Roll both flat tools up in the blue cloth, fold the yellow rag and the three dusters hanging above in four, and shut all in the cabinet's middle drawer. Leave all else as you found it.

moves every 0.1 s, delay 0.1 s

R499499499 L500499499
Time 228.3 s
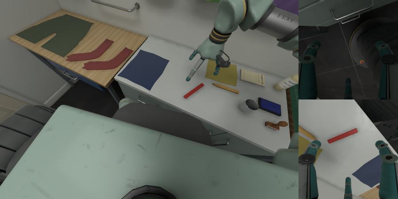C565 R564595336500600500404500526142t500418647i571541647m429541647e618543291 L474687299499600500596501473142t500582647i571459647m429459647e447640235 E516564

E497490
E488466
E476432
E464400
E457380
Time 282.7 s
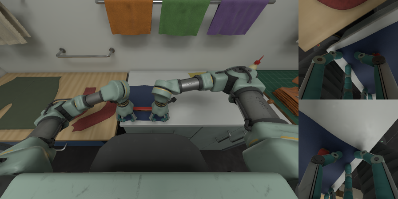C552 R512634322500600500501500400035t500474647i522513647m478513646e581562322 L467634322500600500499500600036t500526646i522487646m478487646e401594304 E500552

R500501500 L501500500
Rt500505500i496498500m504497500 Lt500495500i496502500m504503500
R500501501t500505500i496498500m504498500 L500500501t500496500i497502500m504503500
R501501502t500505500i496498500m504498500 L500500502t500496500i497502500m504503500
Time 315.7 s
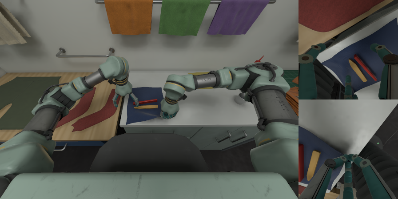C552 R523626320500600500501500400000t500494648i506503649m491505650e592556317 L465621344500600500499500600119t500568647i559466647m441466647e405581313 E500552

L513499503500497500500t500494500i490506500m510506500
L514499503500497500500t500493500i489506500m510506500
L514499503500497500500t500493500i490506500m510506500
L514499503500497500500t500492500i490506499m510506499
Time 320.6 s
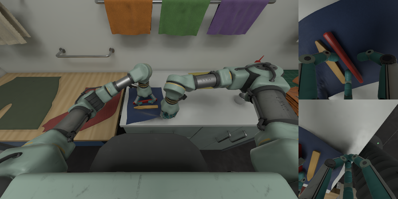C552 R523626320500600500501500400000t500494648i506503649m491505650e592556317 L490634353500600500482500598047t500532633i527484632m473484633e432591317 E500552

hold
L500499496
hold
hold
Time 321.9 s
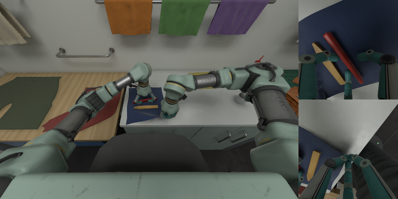C552 R523626320500600500501500400000t500494648i506503649m491505650e592556317 L490634355500600500482500598047t500532633i527484632m473484633e432591317 E500552

L499499504
hold
hold
hold
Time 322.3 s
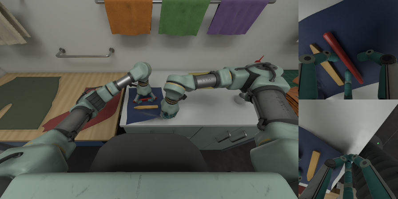C552 R523626320500600500501500400000t500494648i506503649m491505650e592556317 L490634356500600500483500598047t500532633i527484632m473484633e433591317 E500552

L499498499
hold
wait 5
L499499498
L499500498
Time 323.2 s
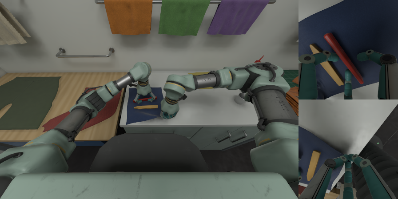C552 R523626320500600500501500400000t500494648i506503649m491505650e592556317 L490634356500600500483500598047t500532633i527484632m473484633e433590317 E500552

L499502498
L499502498
L499501499
L499499500
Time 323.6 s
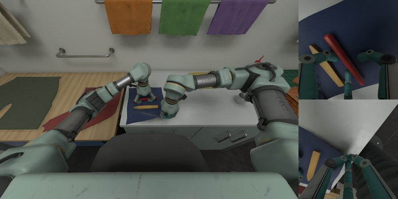C552 R523626320500600500501500400000t500494648i506503649m491505650e592556317 L490635356500600500482500598047t500532633i527484632m473484633e433591317 E500552

L499497502
L499496503
L499495503
L499496503
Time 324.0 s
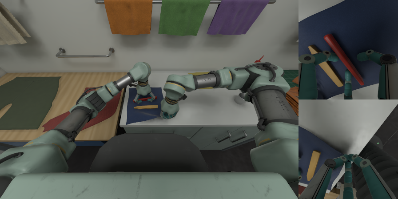C552 R523626320500600500501500400000t500494648i506503649m491505650e592556317 L489635357500600500482500598047t500532633i527484632m473484633e433591317 E500552

L499496503
L499496503
L499496504
L499496503
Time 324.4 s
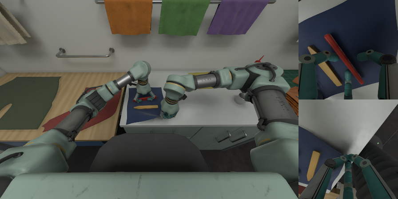C552 R523626320500600500501500400000t500494648i506503649m491505650e592556317 L489634359500600500483500598047t500532633i527484632m473484633e434590317 E500552

L499497503
L499497502
hold
hold
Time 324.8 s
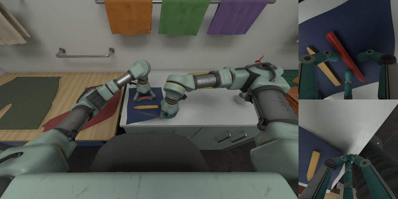C552 R523626320500600500501500400000t500494648i506503649m491505650e592556317 L489634360500600500482500598047t500532633i527484632m473484633e434589318 E500552

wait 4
L499499499
L500501499
L500502499
L501503499
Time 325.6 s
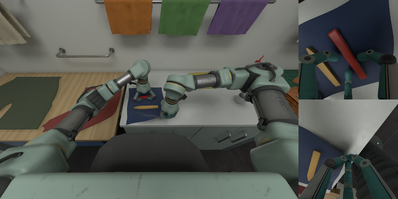C552 R523626320500600500501500400000t500494648i506503649m491505650e592556317 L489634360500600500483500598047t500532633i527484632m473484633e434589318 E500552

L501503499
L501503499
L501503499500499500500
L501503499
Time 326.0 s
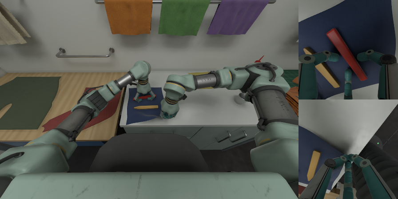C552 R523626320500600500501500400000t500494648i506503649m491505650e592556317 L490635360500600500482500598047t500532633i527484632m473484633e435591317 E500552

L501502499
L501501499
L500500499
hold
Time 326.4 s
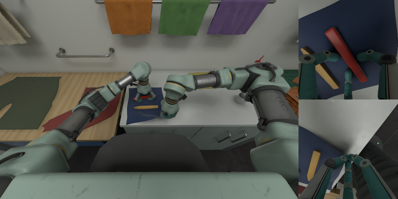C552 R523626320500600500501500400000t500494648i506503649m491505650e592556317 L490636360500600500482500598047t500532633i527484632m473484633e436591317 E500552

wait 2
Lt500496500i496503500m504503500
hold
Li496503500m504502500
Lt500494500i496503500m505502500
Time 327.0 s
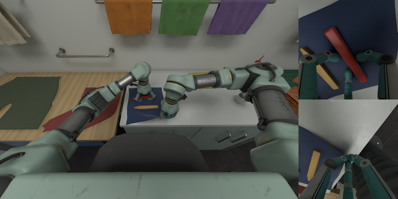C552 R523626320500600500501500400000t500494648i506503649m491505650e592556317 L490637360500600500482500598040t500529633i524486632m476487633e436591317 E500552

Lt500494500i496502500m504502500
Li496502500m504503500
Lt500502500i496502500m504503500
Li496503500m500500499
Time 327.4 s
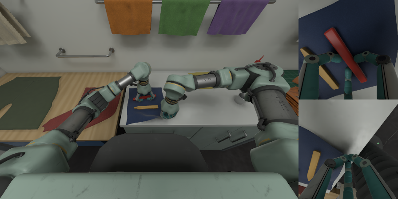C552 R523626320500600500501500400000t500494648i506503649m491505650e592556317 L490637360500600500482500598031t500524633i521488633m480488633e436591317 E500552

Li496503500m499500500
Li496503500
Li495503500
Li495503500
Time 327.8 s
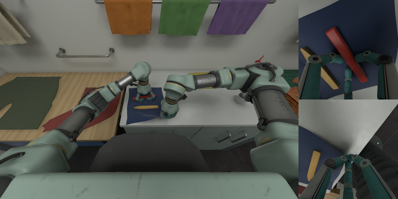C552 R523626320500600500501500400000t500494648i506503649m491505650e592556317 L490637360500600500482500598029t500527633i516490633m480489633e436591317 E500552

Li495503500
Li495504499
Li494504499
Li494504499
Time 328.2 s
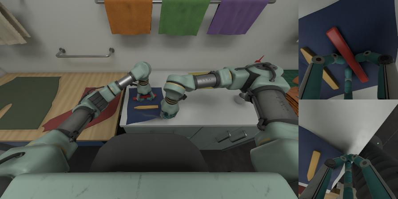C552 R523626320500600500501500400000t500494648i506503649m491505650e592556317 L490637360500600500482500598027t500527633i512492634m480489633e436591317 E500552

Li494504498
Li494505498
Li494505498
Li494505498
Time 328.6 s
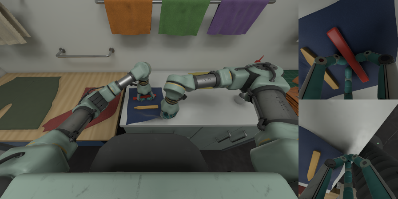C552 R523626320500600500501500400000t500494648i506503649m491505650e592556317 L490637360500600500482500598025t500528633i508494635m480489633e436591317 E500552

Lt500504500i494506498
Lt500504500i494506498
Lt500501499i496504495m503502498
Lt500496498i495504494m506503497
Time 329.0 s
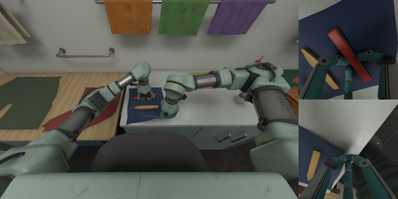C552 R523626320500600500501500400000t500494648i506503649m491505650e592556317 L490637360500600500482500598024t500533634i503497634m480489633e436591317 E500552

hold
hold
hold
Li499504498
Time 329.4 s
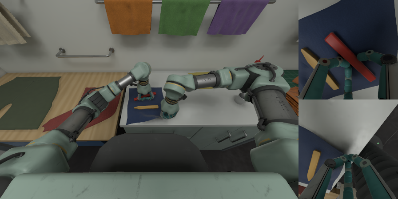C552 R523626320500600500501500400000t500494648i506503649m491505650e592556317 L490637360500600500482500598019t500532633i500496631m485491630e436591317 E500552

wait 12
L500496499
L500494499
L500491499
L499490498
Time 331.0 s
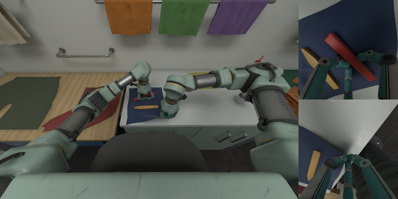C552 R523626320500600500501500400000t500494648i506503649m491505650e592556317 L490636360500600500482500598019t500531633i500496631m486492630e436590317 E500552

L499490498
L499490498
L500490499
L500491499
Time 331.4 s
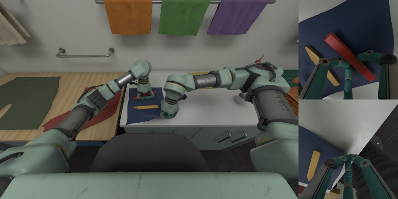C552 R523626320500600500501500400000t500494648i506503649m491505650e592556317 L490634360500600500482500598019t500531633i500496631m486492630e435589318 E500552

hold
hold
hold
hold
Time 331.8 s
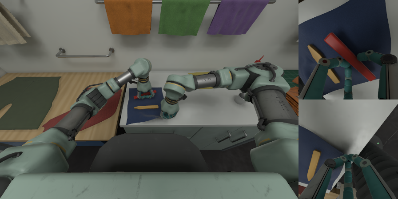C552 R523626320500600500501500400000t500494648i506503649m491505650e592556317 L490632360500600500482500598019t500531633i500496631m486492630e435587319 E500552

L499498497
L499497496500501500500
L499497493500502500500
L499496491500503500500
L499496488500504499500
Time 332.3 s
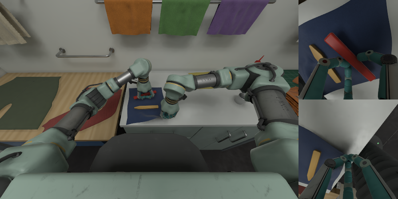C552 R523626320500600500501500400000t500494648i506503649m491505650e592556317 L490631359499600500483500599019t500531633i500496631m486492630e434587319 E500552

L499496487500505499500e496505497
L500496485500506500500
L500497485500506500500
L500497485500506500500
